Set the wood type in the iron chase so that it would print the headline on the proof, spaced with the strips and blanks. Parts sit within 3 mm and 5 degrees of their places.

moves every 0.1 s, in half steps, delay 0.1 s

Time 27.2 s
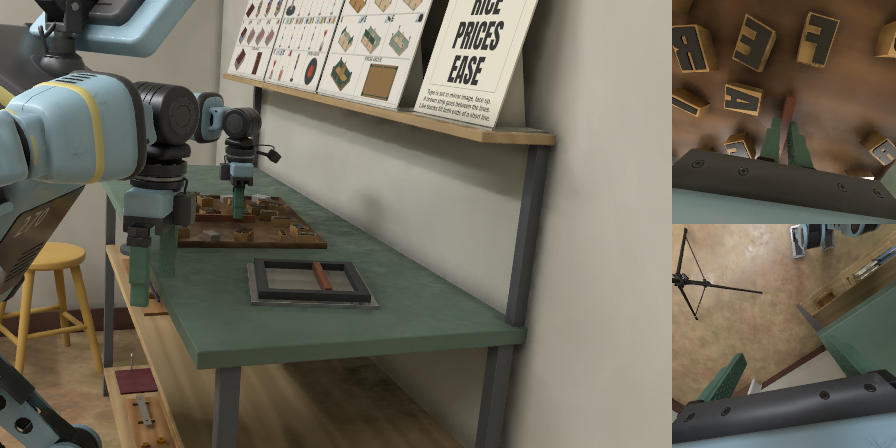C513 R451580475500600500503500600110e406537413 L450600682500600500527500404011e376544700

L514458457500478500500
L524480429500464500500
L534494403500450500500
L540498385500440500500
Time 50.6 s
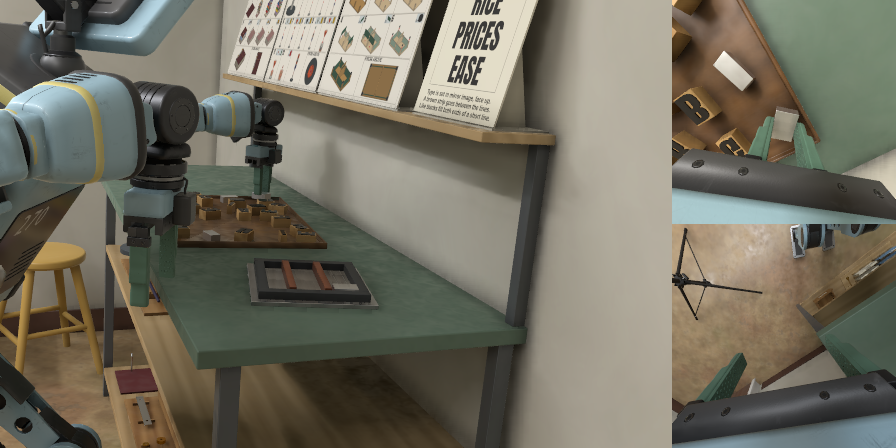C513 R451580475500600500503500600110e406537413 L456598754500600500545500589029e405549697

L510454468501496494500
L519472441500494497500
L529490409498490501500
L534498387498488504500
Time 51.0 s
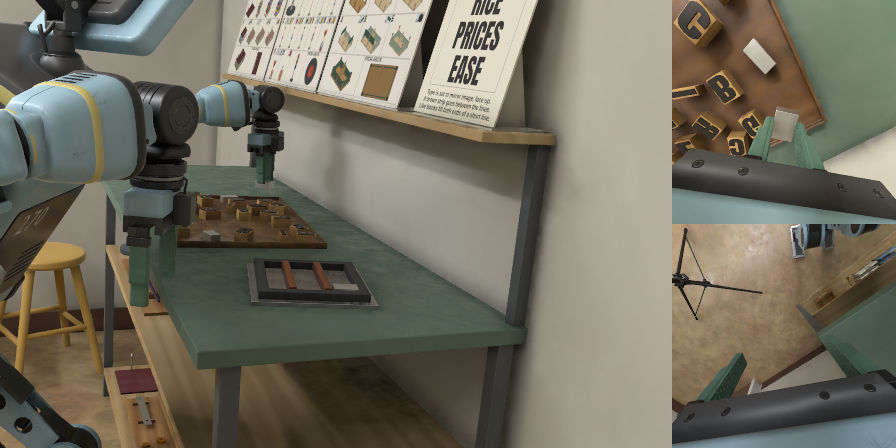C513 R451580475500600500503500600110e406537413 L460590745504600502542497591029e398547699

L538502376497486505500
L539502373495486504500
L540502372497486503500
L540500372498486501500
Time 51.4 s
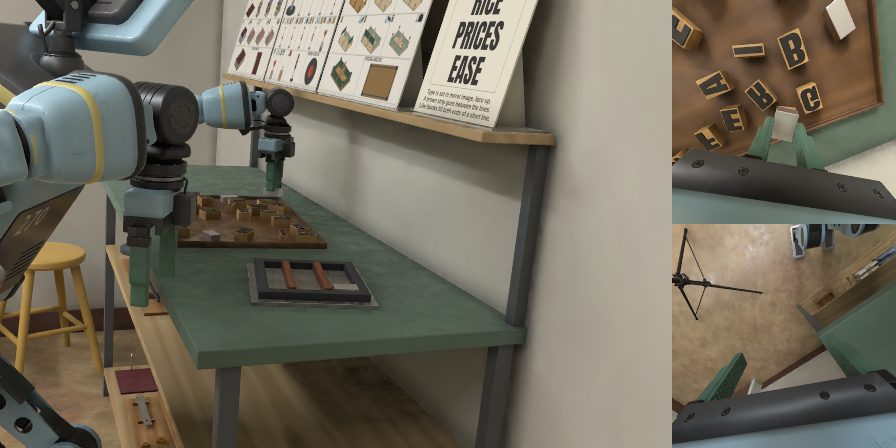C513 R451580475500600500503500600110e406537413 L468590719500600501532499595029e395547699

L540500372499486498500
L540500372499484498500
L542502371497484500500e551506490
L542500374497486500500e561502484
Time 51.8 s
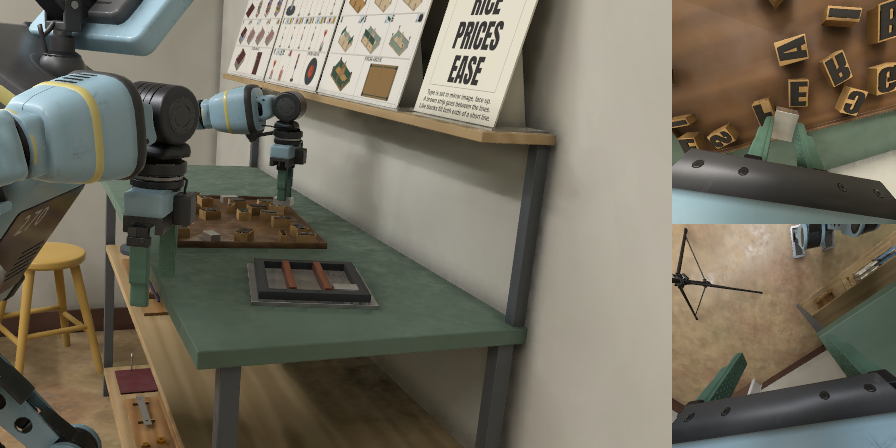C513 R451580475500600500503500600110e406537413 L477590691500600501521499598029e401549698

L542498374499486498500e569504477
L539500373500486500500e573508472
L540500375500486500500
L540500375497486500500
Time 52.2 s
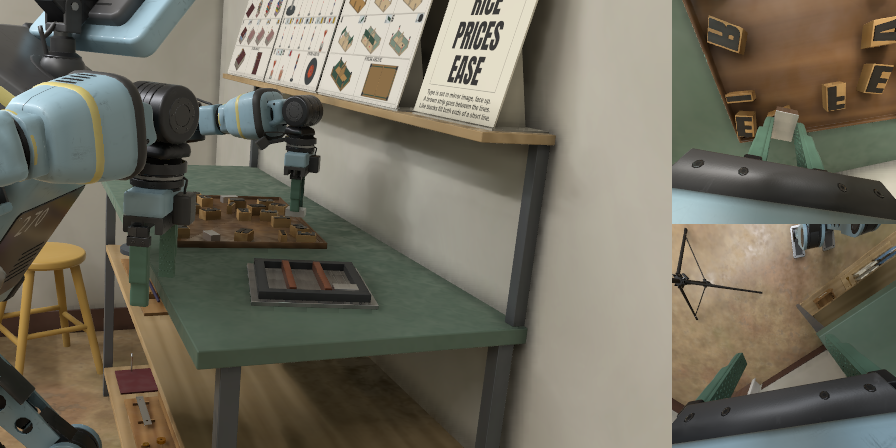C513 R451580475500600500503500600110e406537413 L486590664500600501511499599029e415550693

L540500375497486500500
L540500375499486498500e584502442
L540500375500486500500
L539500373500486500500
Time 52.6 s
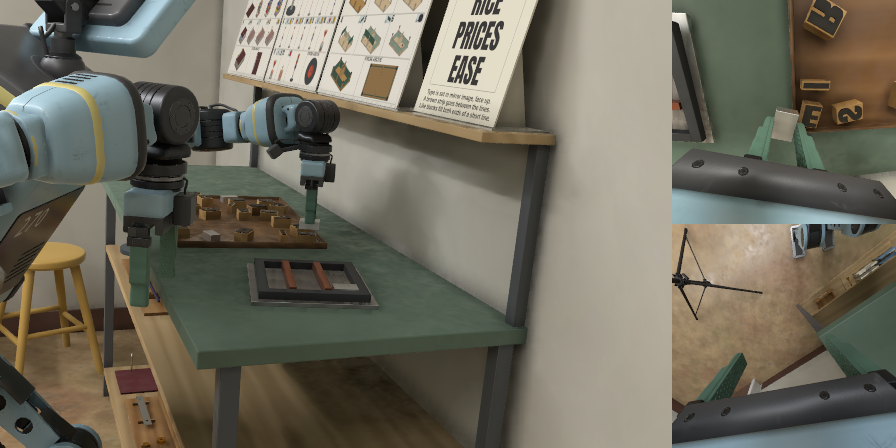C513 R451580475500600500503500600110e406537413 L495590636500600500500500600029e433552682

L540500375499486498500
L540502378499486498500
L536508383499486498500e560498412
L532514397499488498500
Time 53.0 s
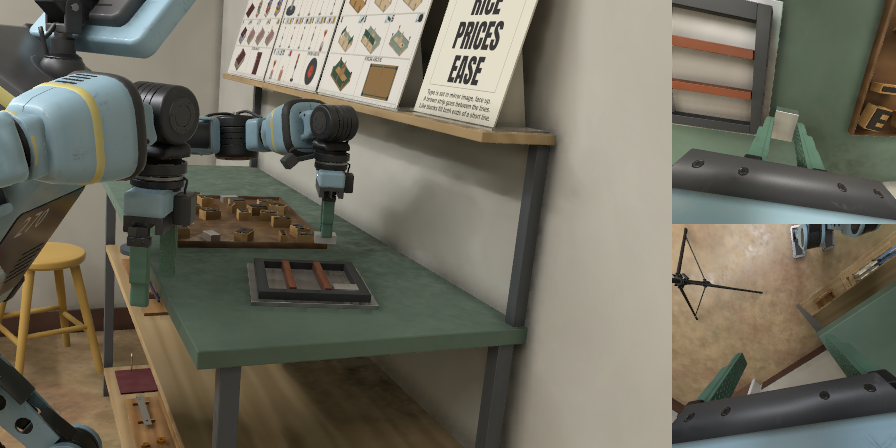C513 R451580475500600500503500600110e406538413 L504590609500600500489500599029e450553664

L523514427499492498500
L513514459
L505508483500498500500
L502504496
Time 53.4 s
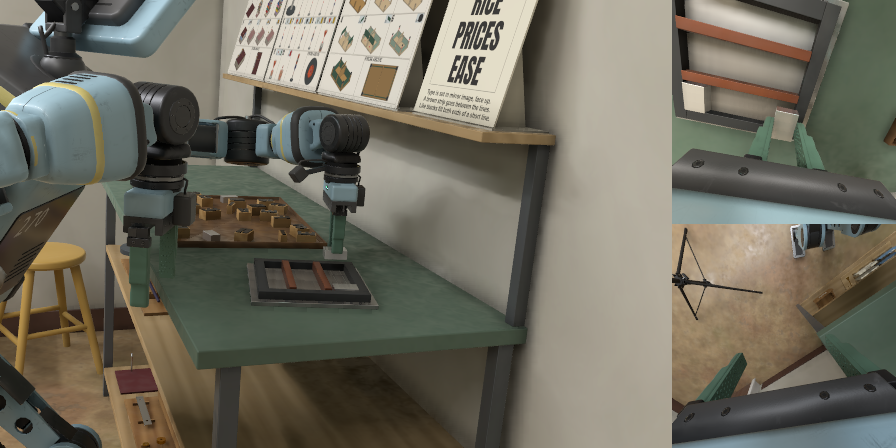C513 R451580475500600500503500600110e406537413 L509593595500600500484500599029e458553651

hold
hold
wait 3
L497502500
L496504498500502500500
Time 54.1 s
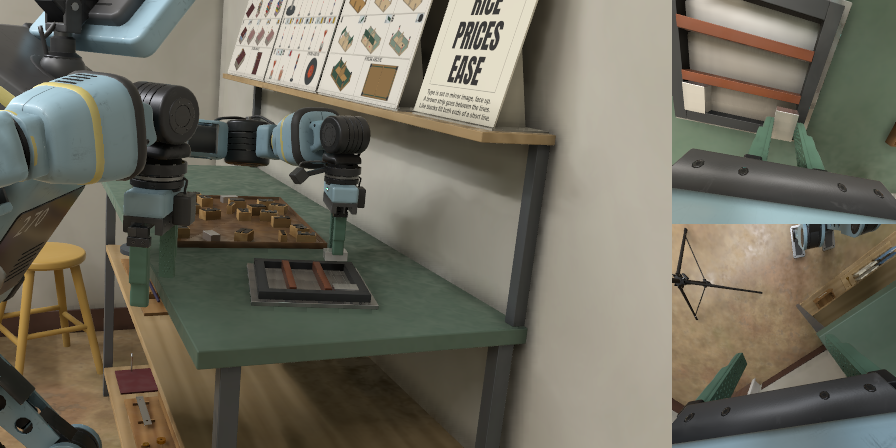C513 R451580475500600500503500600110e406537413 L509594595500600500484500599029e458553650

L497506500
L497506500
L498508501
L500508500
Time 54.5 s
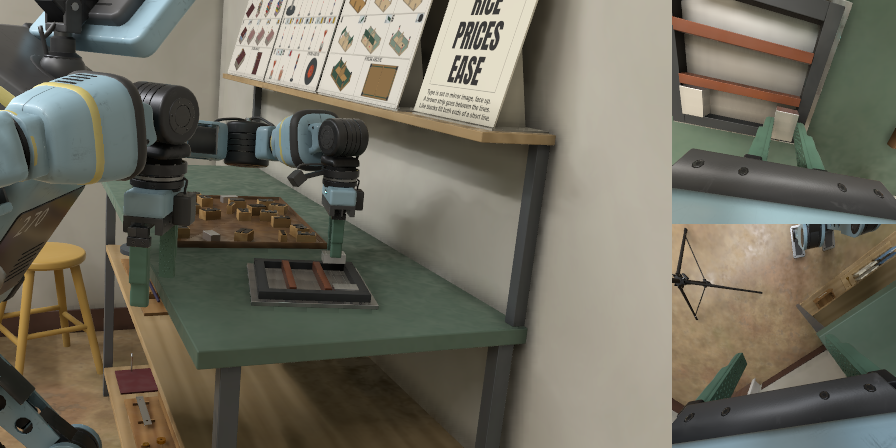C513 R451580475500600500503500600110e406537413 L508595595500600500485500599029e458554651

L500510500
L500510500
L500508500
L501508502
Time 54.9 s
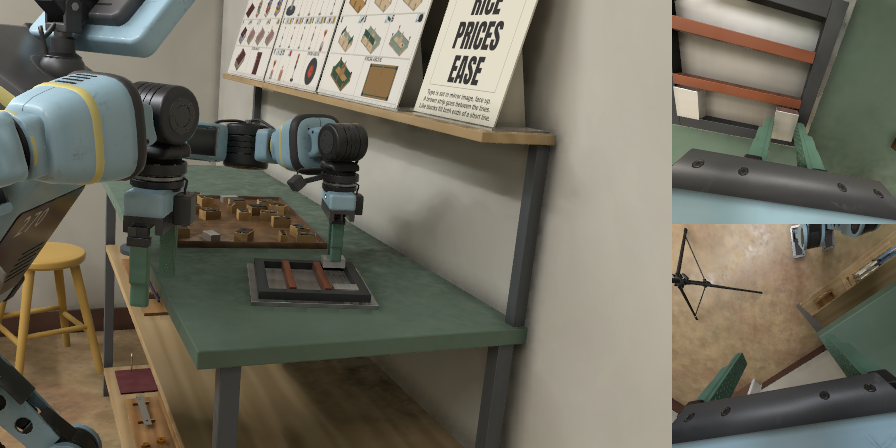C513 R451580475500600500503500600110e406537413 L508597595500600500485500599029e458555651

L501508502
L503508503
L503506503
L503506503
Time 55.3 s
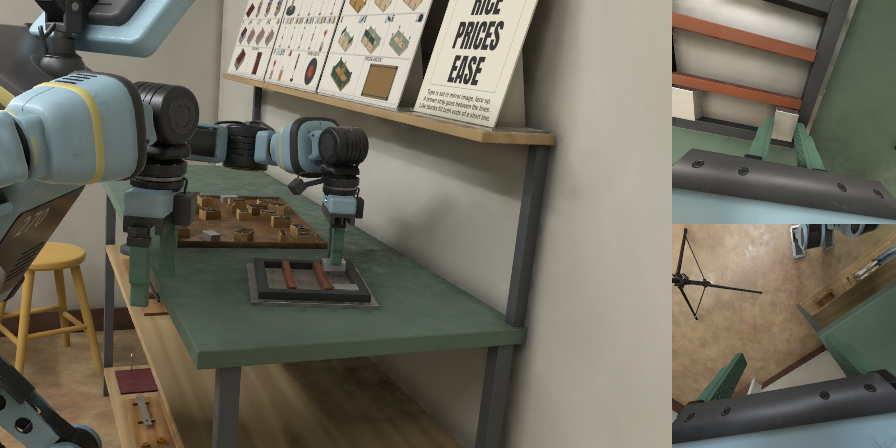C513 R451580475500600500503500600110e406537413 L509599595500600500485500599029e458556651

L501508502
L500510503
L500508503
hold
